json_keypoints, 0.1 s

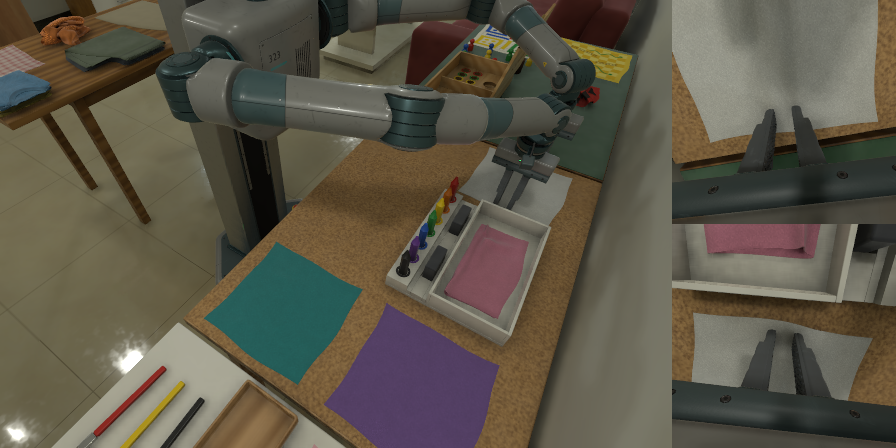R 676 153 14, 0 0 -100, -100 6 0, 23. L 692 342 19, 2 0 -100, -100 6 -2, 22. Base. Camera 685 -656 711, -36 55 -76, 83 55 0
{"right": {"points": [676.1, 152.6, 133.6, 697.5, 151.3, 13.6, 654.8, 153.9, 13.6]}, "left": {"points": [690.4, 342.5, 138.8, 671.4, 343.7, 18.5, 713.5, 341.2, 19.2]}, "base": [0.0, 0.0, 0.000]}

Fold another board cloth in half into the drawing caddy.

{"right": {"points": [677.3, 153.0, 131.4, 698.7, 151.5, 11.4, 656.2, 154.1, 11.4]}, "left": {"points": [689.4, 343.9, 131.6, 668.9, 345.4, 11.5, 711.0, 342.9, 11.7]}, "base": [0.0, 0.1, 0.000]}
